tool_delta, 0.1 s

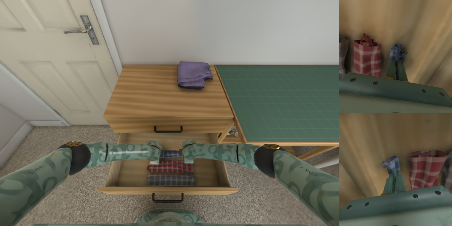R 97 752 280, 0 96 26, 0 26 -96, 5. L -78 751 274, 0 97 26, 0 -26 97, 4. Base. Head 0 52. Camera 1283, 0 78 62, 100 0 0

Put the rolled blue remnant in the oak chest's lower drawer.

R501499502500500500495 L501500502500500500496 B500500500 E500500
